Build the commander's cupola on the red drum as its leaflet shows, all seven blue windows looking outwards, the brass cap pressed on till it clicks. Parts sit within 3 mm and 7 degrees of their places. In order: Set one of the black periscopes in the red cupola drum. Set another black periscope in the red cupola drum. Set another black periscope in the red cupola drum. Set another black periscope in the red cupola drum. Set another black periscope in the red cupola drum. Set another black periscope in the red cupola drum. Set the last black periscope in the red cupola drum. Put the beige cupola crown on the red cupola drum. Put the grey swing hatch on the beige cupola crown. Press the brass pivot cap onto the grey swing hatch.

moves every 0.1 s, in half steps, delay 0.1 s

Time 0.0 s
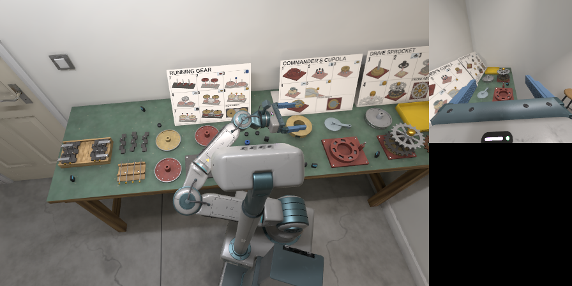C558 R579695406599507514515492401110e471715329

hold
B500500502
B500500506
B500500512
B499500518
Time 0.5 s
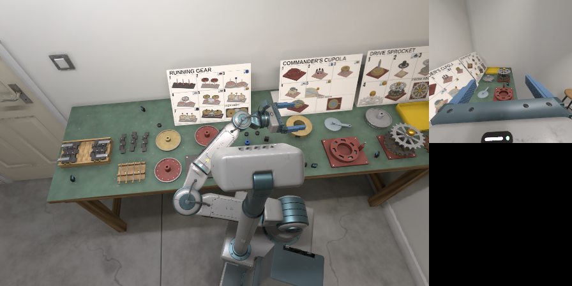C558 R578695406599507515516492402110e471715328

B499500524
B499500530
B499500535
B499500540
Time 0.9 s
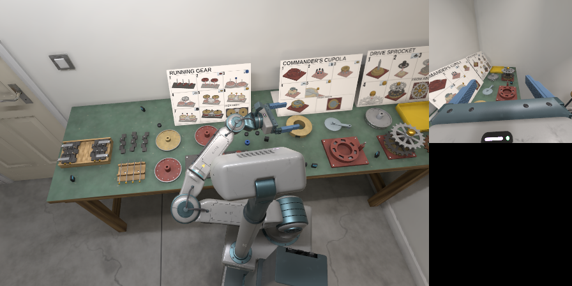C558 R570695407597507523524492403110e469715322

B499500545
B498500550
R499500499 B498500554
R499500499 B498500559
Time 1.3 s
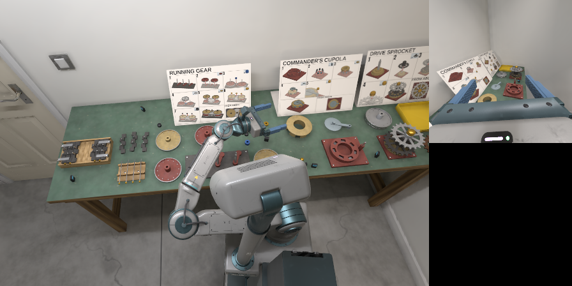C558 R556695407593507536537492407110e468715309

B498500563
B498500567
B498500570
R500500500 B498500574
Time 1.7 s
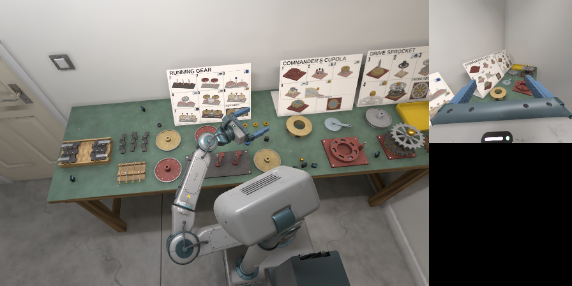C558 R536695403584507554554492416110e469715290

B498500577
B497500580
B497500581
B497500583
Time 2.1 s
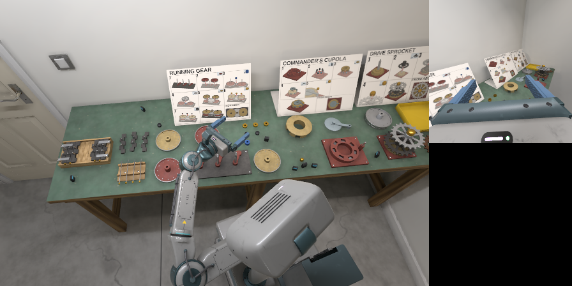C558 R514696394569507572572492431110e475715269

B497500585
B497500586
B498500587
B498500587
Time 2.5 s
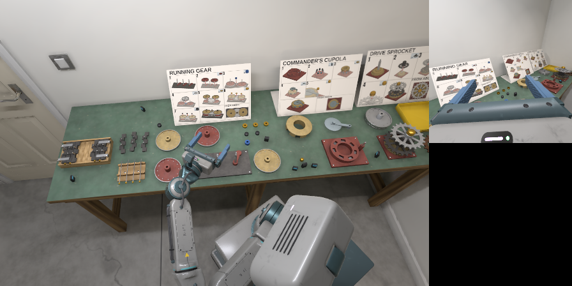C558 R493695378549507587587492452110e487715247

B497500586
B497500585
B497500585
B497500583
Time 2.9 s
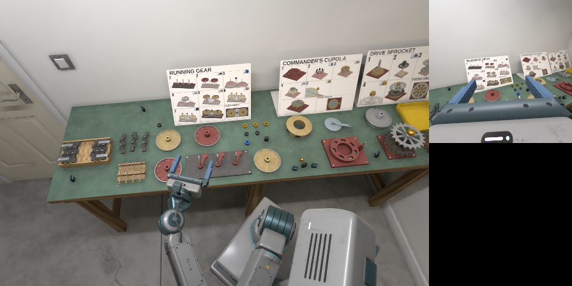C558 R477695357525507597597492476110e504715229

B497500581
B498500579
B498500577
B498500573
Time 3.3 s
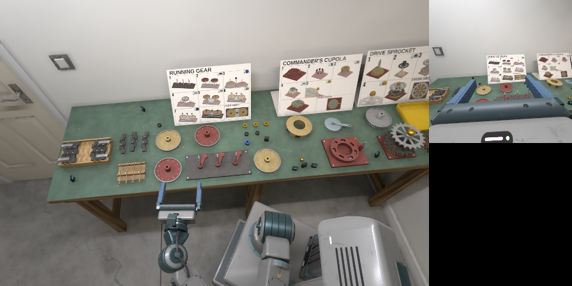C558 R467695334501507600600492500110e525715217

B497500569
B497500566
B498500562
B498500558
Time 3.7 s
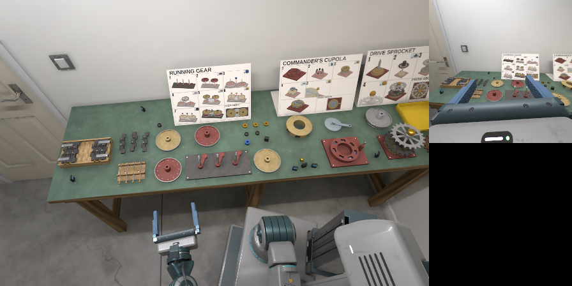C558 R463695313480507598598492521110e544715210

B498500553
B498500548
B499500543
B499500537
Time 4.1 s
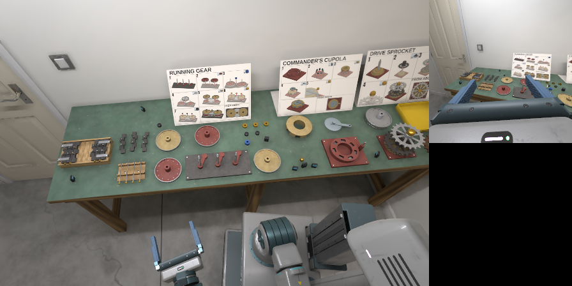C558 R463695297465507593593492536110e560715208

B499500532
R500500503 B499500527
B499500522
B499500516
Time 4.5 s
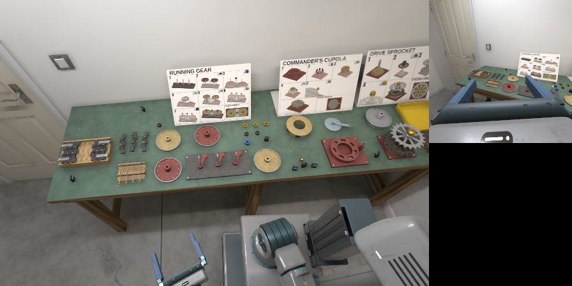C558 R464696288456507590589492544110e570715208

B500500509
B500500504
R499500501
hold
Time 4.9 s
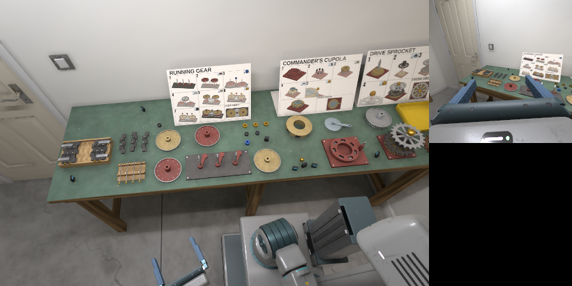C558 R464696285454507588588492547110e573715209

hold
hold
B499500500
B494500500
B486500501
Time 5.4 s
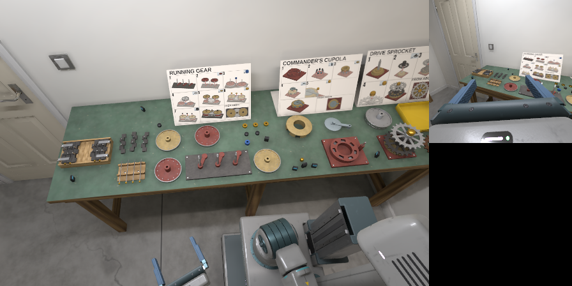C558 R465696285454507588588492547110e573715209

B477500501
B469500502
B462500502
B456500502
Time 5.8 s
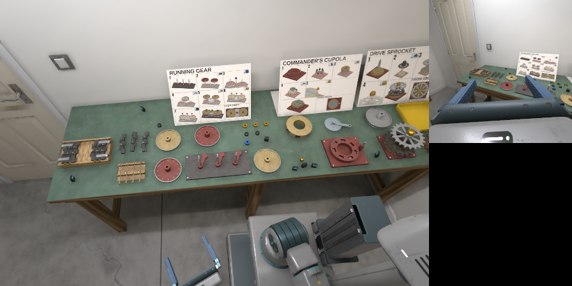C558 R476696286454507589588492546110e583715209

B450500502
B445500503
B440500503
B436500503
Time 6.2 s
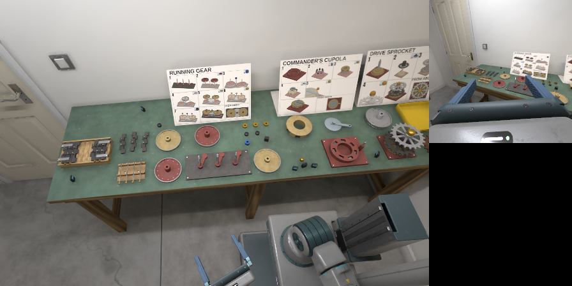C558 R498696287453507588588492547110e604715210

B433500502
B431500502
B430500502
B429500502
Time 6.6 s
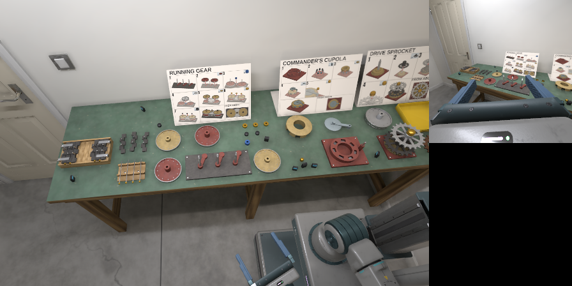C558 R528696288453507588588492548110e634715213

B430500502
B431500502
B434499502
B437500502
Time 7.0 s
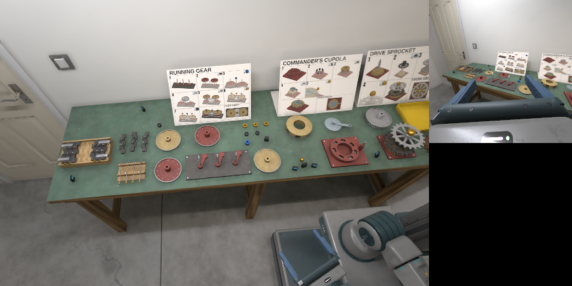C558 R559696290452507588587492548110e665715215

B442500500
B446500500
B452500501
B458500501
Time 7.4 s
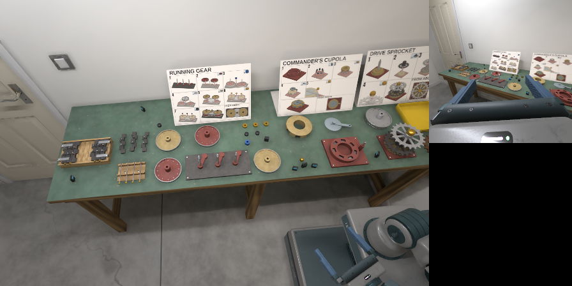C558 R584695292452507587587492548110e692715217

B465500501
B473500501
B480500501
B488500500
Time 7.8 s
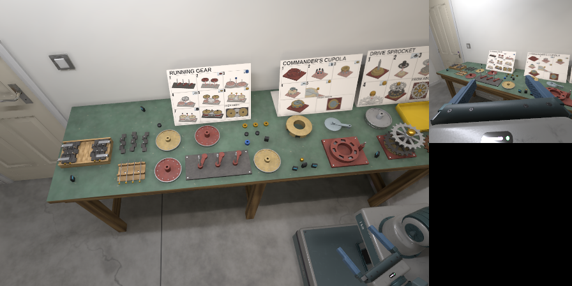C558 R598695292452507587587492549110e708715218

hold
hold
hold
hold
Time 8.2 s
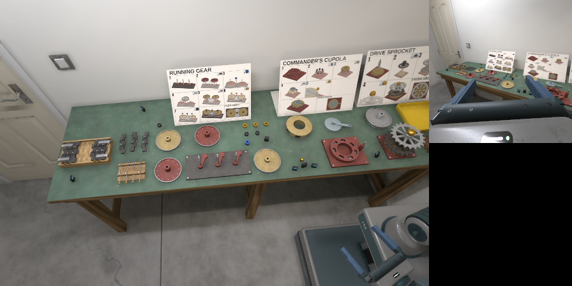C558 R600696293452507587587492549110e711715219

hold
hold
hold
R499500504
R494502508501502499500
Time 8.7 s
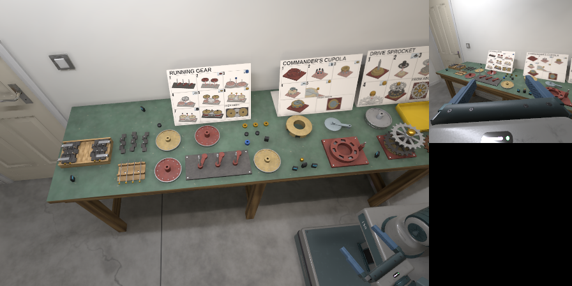C558 R600695293452507587587492549110e711715219

R488504517504502496500
R483506525506504492500
R478508535507504490500
R472512543507504487500
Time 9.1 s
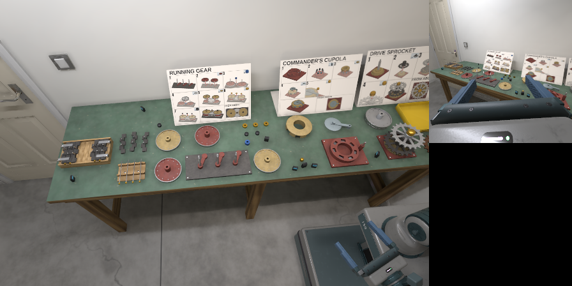C558 R597696297454506589588487546110e707714218

R469514552509506486500e449474496
R468518559509506483500
R466524569509506480500
R465530576509506478500
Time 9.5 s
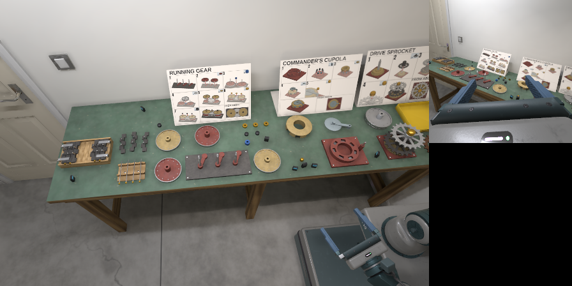C558 R590700309459505591587474541110e695709217

R466536583506506475500e419466508
R467542590503504472500e413460517
R471548597502502470500e408462522
R475556599501502469500e403464529
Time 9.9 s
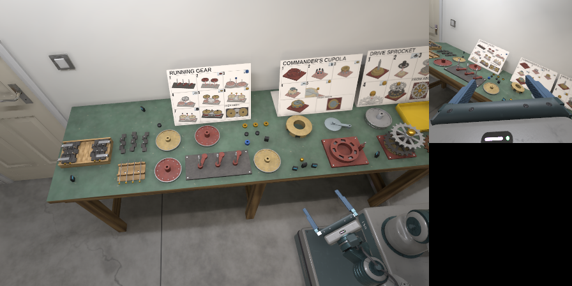C558 R583709328464509593582455536110e677703218

R481562601496500467500e403460538
R489568604491498467500e403458549
R495574605486496469500e403458558
R502578600485494470500e407454568
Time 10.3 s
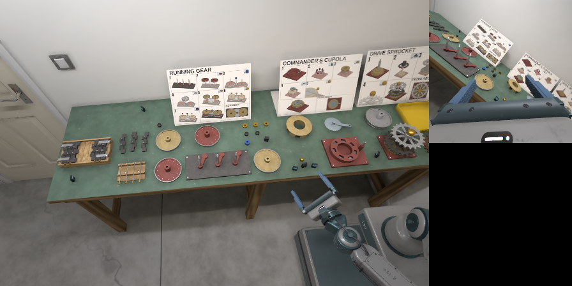C558 R579723350468521592568438538110e655695226

R510580594481494471500e414450578
R517584587476492473500
R523582578472490477500
R528582570469488480500
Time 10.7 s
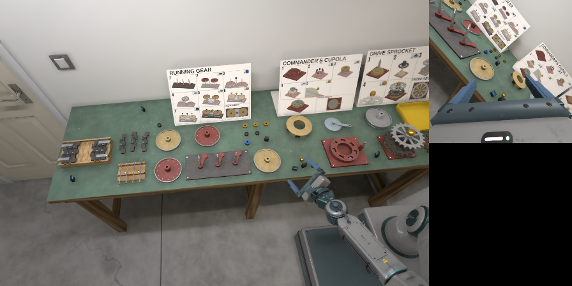C558 R582741371470541586552432551110e635685242

R534578559468488484500e446454602
R534572547466488491500e456458601
R533564535465486495500
R532554527466486499500
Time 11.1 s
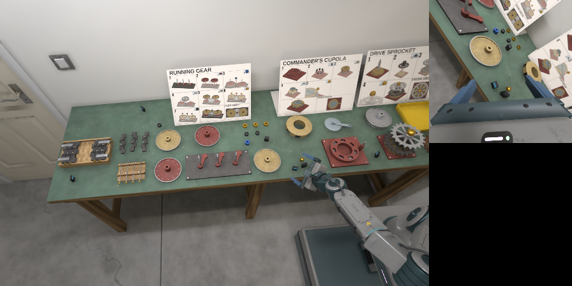C558 R589758382468564570540442571110e622676264

R531542520467486504500
R528530512469484508500
R525518509472484511500
R524508508474486514500
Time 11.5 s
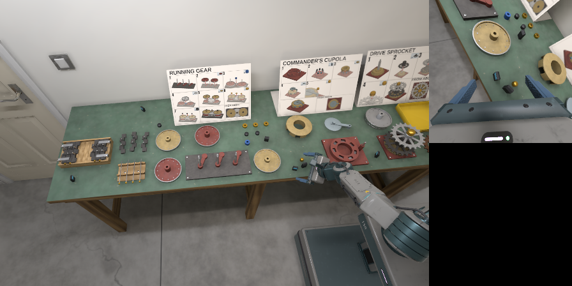C558 R595766386458576549532463587110e620666287

R521500502477486517500
R520490500480486519500e528468576
R518484499483488519500e534468570
R518480499485490520500e534472561
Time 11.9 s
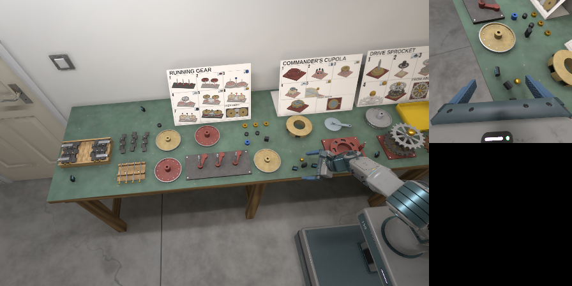C558 R600765387444576531527481595110e624659304

R516480496487490518500e532478553
R514478497488490517500e530482543
R513476496491492517500e529484536
R511478497493494515500e526486530
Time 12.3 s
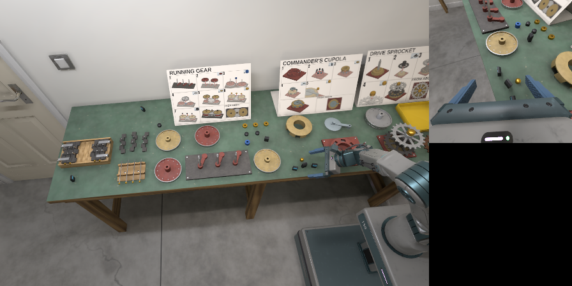C558 R603760386432570520521493597110e631654316

R511480497494494514500e522490526
R509482497496494510500e518492519
R506486497497496508500e514492512
R504492499e508496509
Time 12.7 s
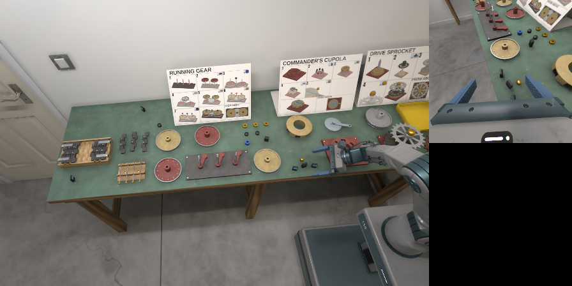C558 R605756386425564514518499598110e636651321

R501496501
hold
hold
hold
R500500500500500500460
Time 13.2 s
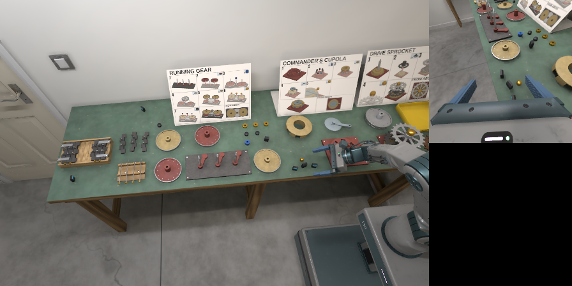C558 R605755386424563513517500599110e637651322

R500500500500500500460
R500500500500500500460
R500500500500500500460
R500500500500500500466
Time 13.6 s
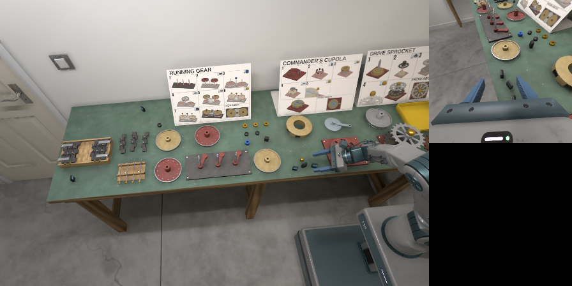C558 R605755386424563513517500599060e637651322

hold
hold
hold
R494504500
R479514504499502501500
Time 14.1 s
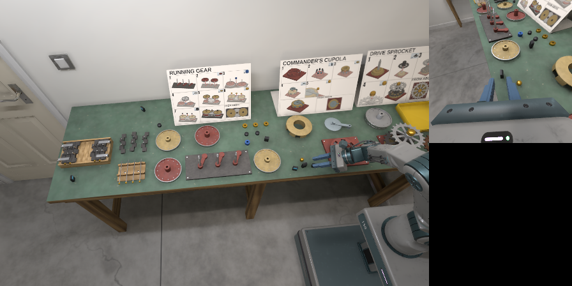C558 R605755386424563513517500599026e637651322

R462524509
R450536512500502500500
R447540512
R456536509500504500500
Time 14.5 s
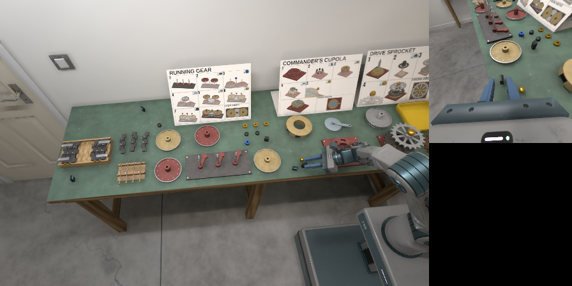C558 R596762387424563514518500598026e630656324

R469532508
R477532505
R483534505
R489532503
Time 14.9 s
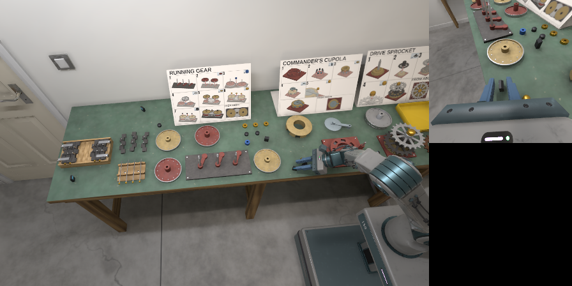C558 R590769389424563515520501598026e621663326

R493526501
hold
hold
hold
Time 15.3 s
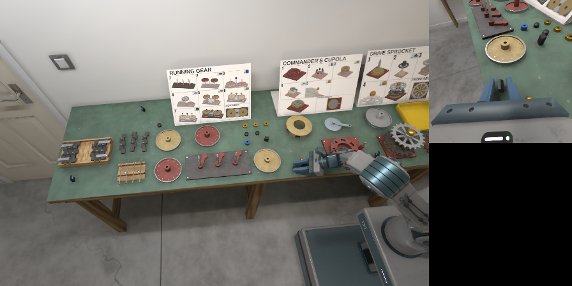C558 R588774389424563515520501598026e617668328

hold
hold
R500500500500500500474
hold
hold
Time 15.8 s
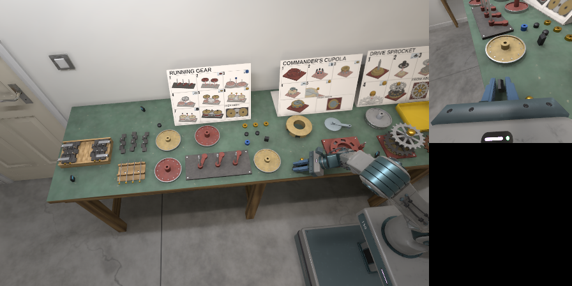C558 R588773389424563515520501598011e617668327

hold
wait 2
R500476500
R501452504503504500500
R510448519503516500500
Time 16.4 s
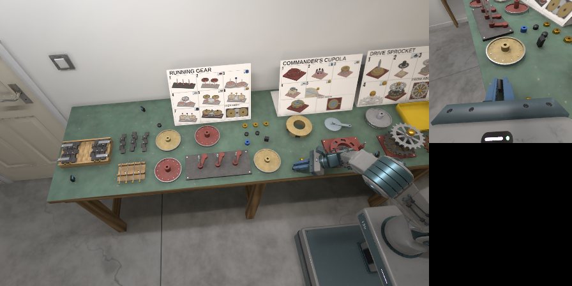C558 R588770390424563516520500598011e619666327

R513460534500528500500
R515474544499536501500e513484476
R517484547500540500500
R519490543501538499500
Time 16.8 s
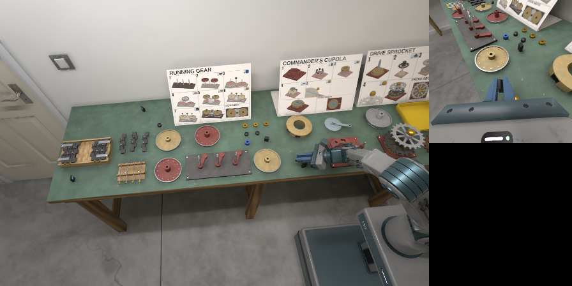C558 R591762397429563532541500591011e625659321

R522490543500538500500
R522490540500538500500
R523490539500540500500
R526490536501540501500
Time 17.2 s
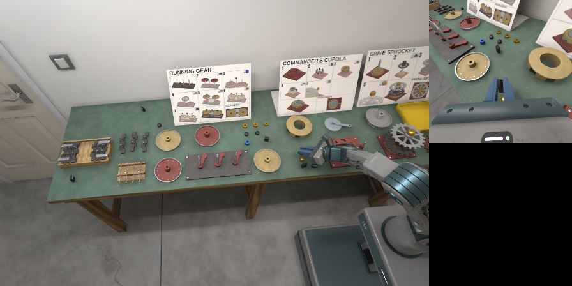C558 R596760407441563551565500576011e625658317

R528492534503538500500
R528492532501538499500
R528492529500538500500
R532492527500538500500
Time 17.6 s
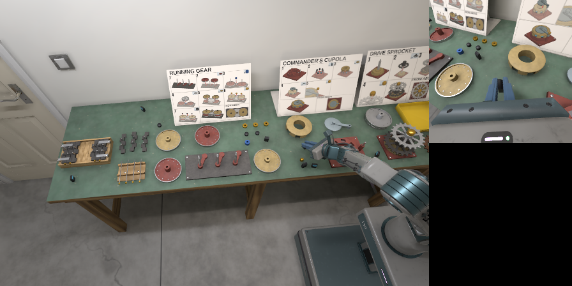C558 R602758414459563566585500553011e623660313

R535492525500538500500
R535494522500538500500
R535494522500538500500
R536494521501538499500
